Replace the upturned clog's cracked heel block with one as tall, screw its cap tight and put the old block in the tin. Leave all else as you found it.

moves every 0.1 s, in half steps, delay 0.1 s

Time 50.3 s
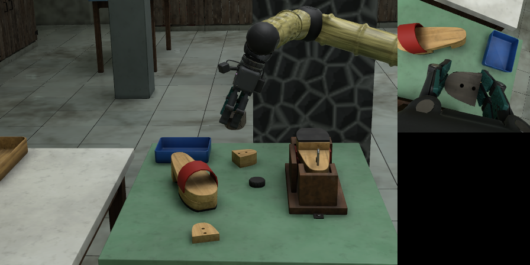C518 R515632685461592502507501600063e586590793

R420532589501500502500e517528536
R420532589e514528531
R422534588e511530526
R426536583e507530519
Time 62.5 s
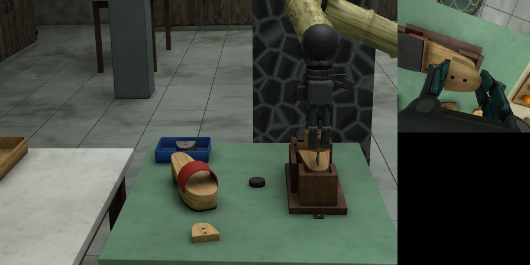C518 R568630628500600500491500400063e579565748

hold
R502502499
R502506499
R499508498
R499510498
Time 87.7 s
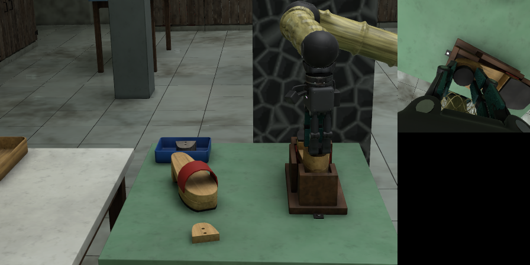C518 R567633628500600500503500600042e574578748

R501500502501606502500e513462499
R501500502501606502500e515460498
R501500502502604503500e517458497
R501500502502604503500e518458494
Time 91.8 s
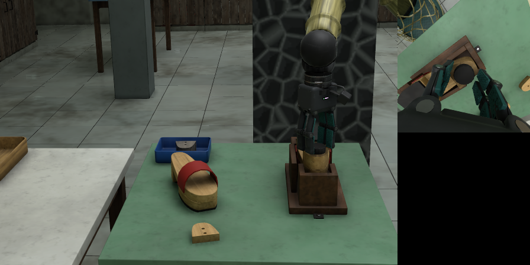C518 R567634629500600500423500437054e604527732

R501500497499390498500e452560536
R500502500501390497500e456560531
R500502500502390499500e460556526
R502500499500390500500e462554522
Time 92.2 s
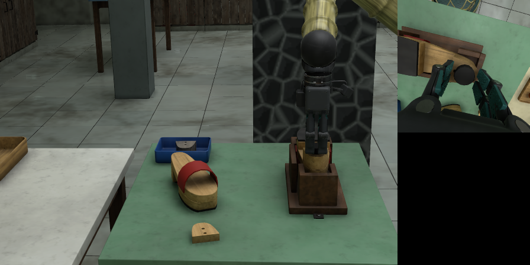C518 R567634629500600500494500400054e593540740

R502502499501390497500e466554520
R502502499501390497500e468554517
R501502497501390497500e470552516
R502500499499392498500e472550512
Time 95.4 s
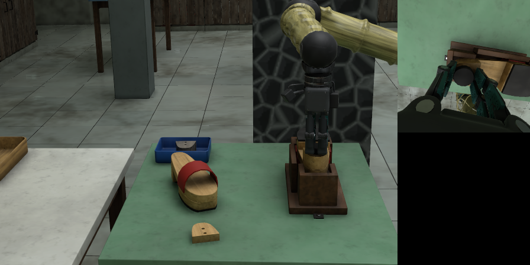C518 R567634629500600500532500595042e574576749

R498500501501606502500e513464495
R498500501501604502500
R498500501502604503500e518456494
R498500501502606503500
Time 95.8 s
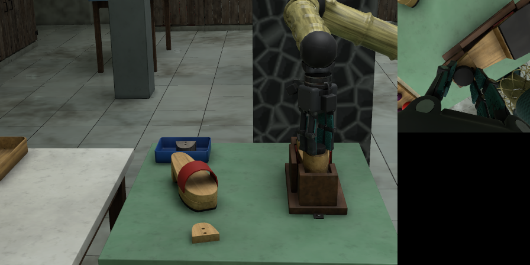C518 R567634629500600499590500544041e578567748

R498500501501606502500e521454492
R499500503502606503500e523456491
R499500503502606503500e523454488
R499498503502608503500
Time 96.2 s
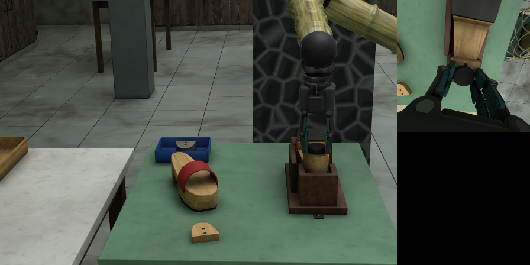C518 R567634628501600500594499466041e582558746

R499498503502610503500e532444483
R499498503503610505500e533446481
R498498504503610505500
R498498504502612503500e539438472
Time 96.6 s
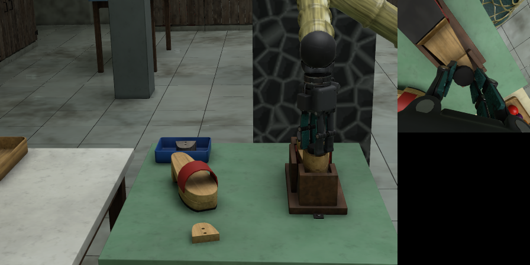C518 R567634628501600499540499408042e588548744

R498498504504612502500e540442469
R498498504504610502500e544442464
R498498504504610502500e548440460
R498496504504612502500e552438455
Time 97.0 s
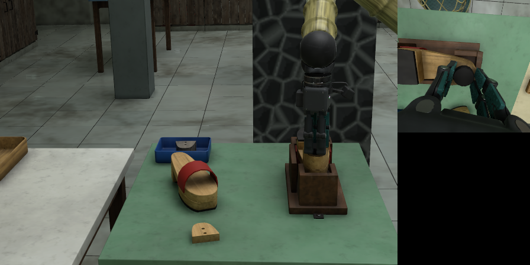C518 R567634628501600499459499409041e596536738

R498496504504612502500e555440451
R498496504504610502500
R496496505504592502500e553452452
R496496505504550502500
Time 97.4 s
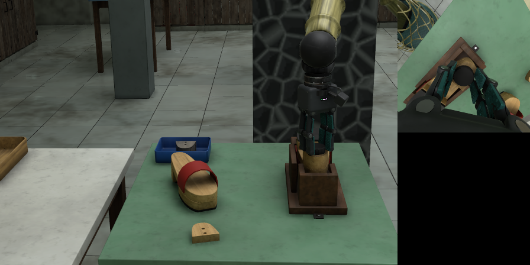C518 R567634628501600499405500470041e607524729

hold
hold
R500500500500500500500
hold
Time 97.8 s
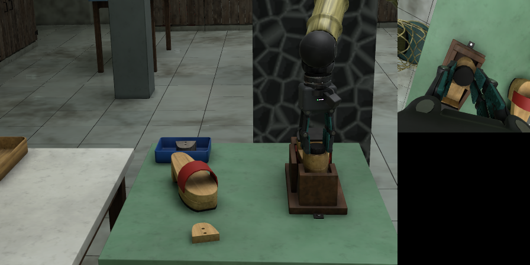C518 R567634628501600499400500492041e610521726

hold
hold
R499498503500498500512
R498498504501494502500
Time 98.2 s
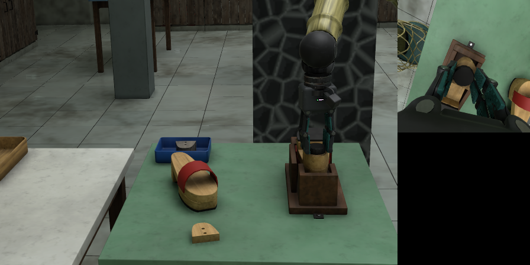C518 R567634628501600499400501492042e610521725

R498496504503482501500
R501498502503446501500e473524525
R500500500500408500500
R498504501499392498500e446554546
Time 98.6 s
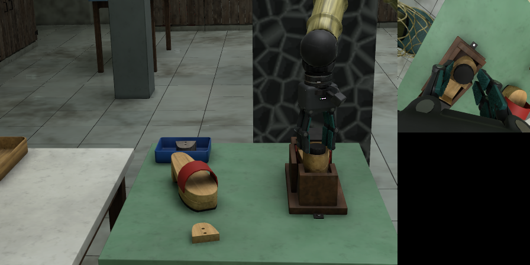C518 R567634629499600501407500464054e608523728

R502502499501390497500e444558543
R501502497501390497500e448560538
R501500497501390497500e455558534
R502502499499390498500e459558529
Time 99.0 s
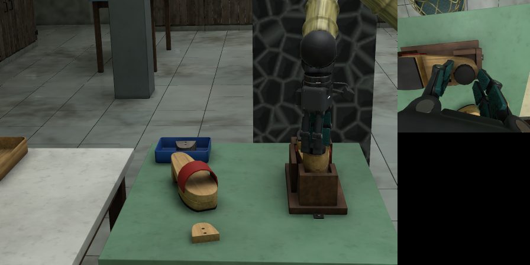C518 R567634629500600500464500407054e597535737

R500500500499390498500e461556528
R500502500502390499500e462554522
R502502499502390499500
R502502499501390497500e470552516
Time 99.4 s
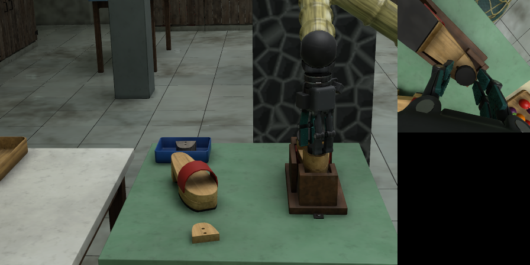C518 R567634629500600500544501410054e588547743

R502500499501390497500e470556516
R499502498499392498500e473552514
R501500497499394498500e476548510
R502500499501394497500
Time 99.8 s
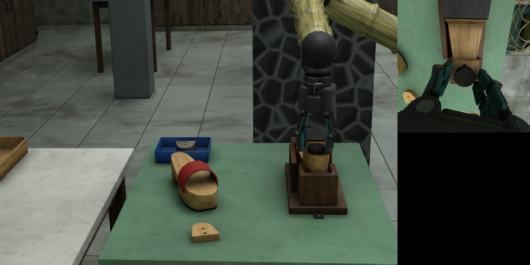C518 R567634629500600500596500472054e582558746

R500500500502394499500e481542507
R502500499500396500500e481546507
R502502499499396498500
R502502499501394497500e483540503
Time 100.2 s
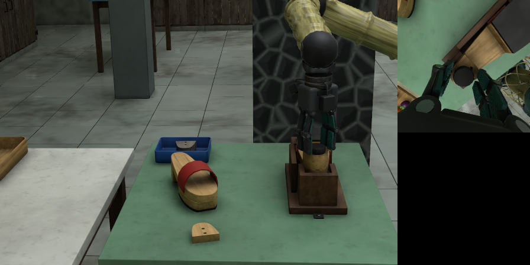C518 R567634629499600500587500549054e578568748

R501500497501394497500e482544501
R499500498499396498500
R500500500500396500500e488534500
R503500501500394500500e487538498
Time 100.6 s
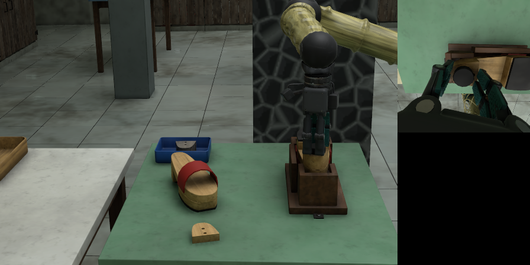C518 R567634629500600500527500596054e574576749

R500502500501394497500e488536500
R500500500501394497500e489534497
R502500499500396500500e491532496
R502502499500412500500
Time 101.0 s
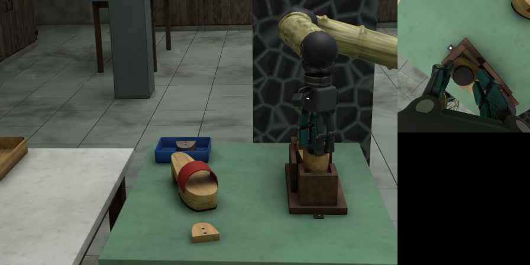C518 R567634629500600500449500586054e572584749

R500500500502452499500
hold
hold
hold
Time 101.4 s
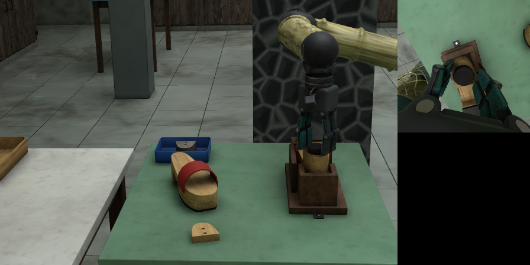C518 R567634629500600501426499567054e571586748

R500500500500506500479
R501500497500516500500e499502503
R502498499498550501500e501496502
R500500500498584501500
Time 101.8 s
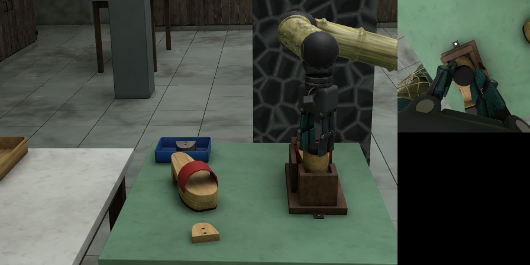C518 R567634629500600500433500574041e571586748

R498500501501600502500e510466501
R498500501501602502500e510470501
R498500501501604502500e510468501
R498500501501606502500e512464500
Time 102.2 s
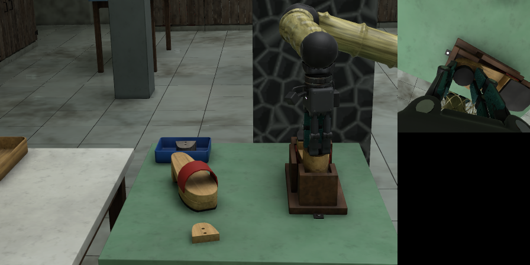C518 R567634629500600500500500600041e573581748

R498500501502606503500e513460499
R498500501502608503500e515460498
R499500503502608503500e517456497
R499500503502606503500e517456497
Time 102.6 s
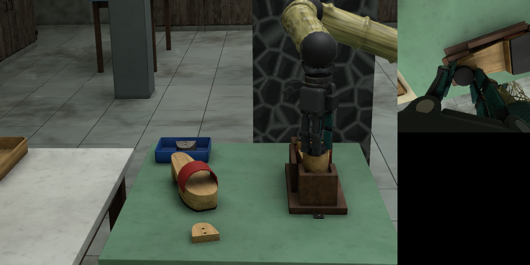C518 R567634628501600500572500569041e575573748

R499498503502608503500e518456494
R499498503502608503500
R499498503502608503500e524450493
R499498503502606503500e523454491
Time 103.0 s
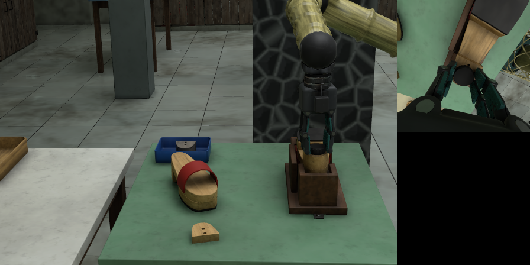C518 R567634628501600500600499495041e579564747

R498498504502606503500e524450490
R498498504502608503500e527446486
R498498504503608505500e530444484
R498498504502606503500
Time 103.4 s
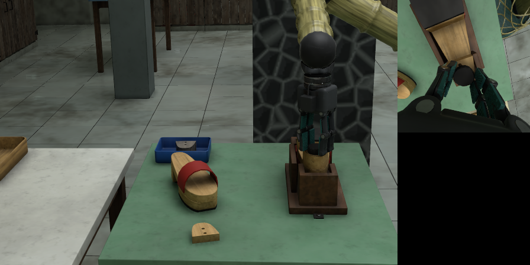C518 R567634628501600499566499425041e584555746

R498498504504584502500e526454482
R499498503504554502500
R498498504504528502500
hold
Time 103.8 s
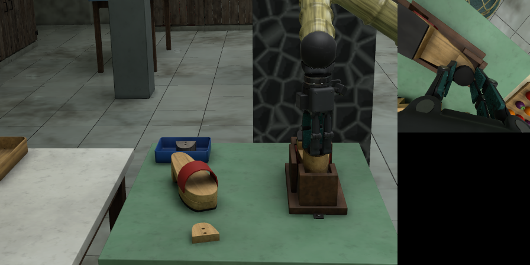C518 R567634628500600499519499402041e589546743

hold
R498498504501522502500e509490495
R498498504501538502500
R498498504501528502500
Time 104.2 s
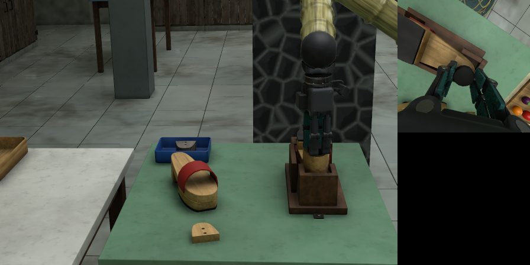C518 R567634628500600499507499400041e590545742

hold
hold
R500500500500500500500
hold
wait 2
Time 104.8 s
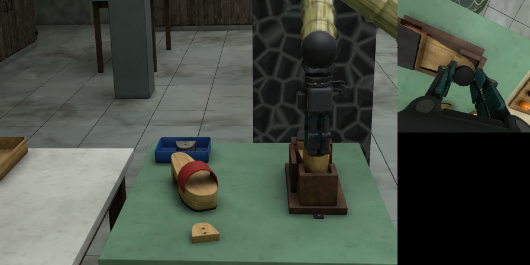C518 R567634628500600499500499400041e591543741

R500500500
hold
hold
hold
R500500500500500500539
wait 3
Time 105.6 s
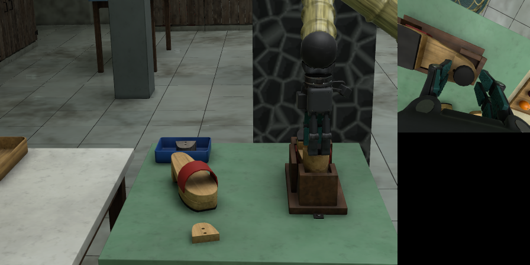C518 R567634628500600499500499400074e591543741

hold
hold
R500476500501500502500
R500452504500496504500
R511430510495470512500e521480539
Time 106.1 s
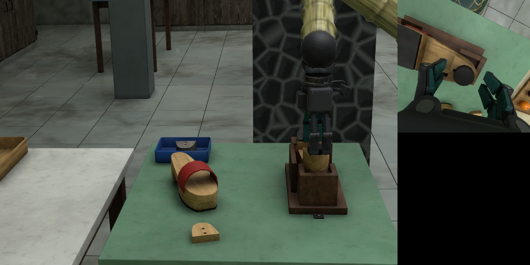C518 R567633628500600500500500400080e592542741

R521420516489444521500e524484567
R530420524487428529500e530484582
R537426527490424534500e535486586
R539434526495430535500e533490578
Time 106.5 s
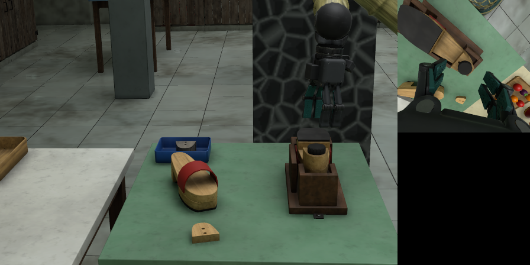C518 R571616632486599490536496407080e598537754

R533444524498442532500e530494566
R527456519500458523500e525496550
R522468513501472513500
R512482509501486506500
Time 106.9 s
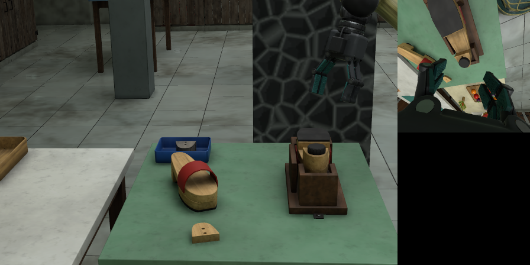C518 R578604637470593478572507431080e604536768

R505490504500494504500
hold
hold
hold
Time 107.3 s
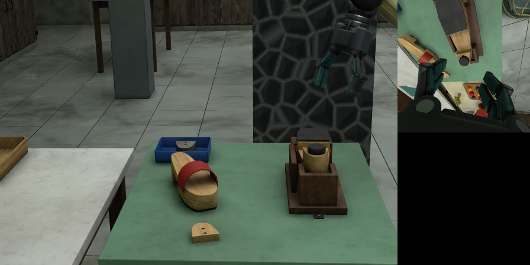C518 R580601639467592476577511437080e606535771

hold
hold
hold
hold
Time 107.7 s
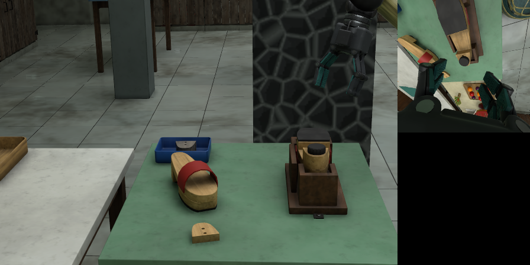C518 R580601639468592476576511436080e606535771

hold
hold
hold
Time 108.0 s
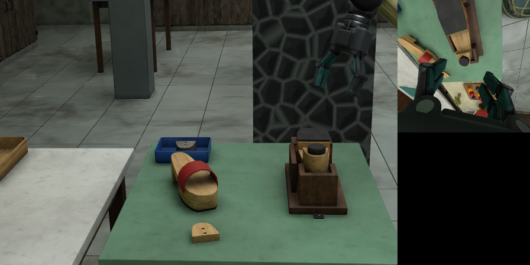C518 R580601639468592476576511436080e606535771

hold
hold
hold
hold
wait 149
done
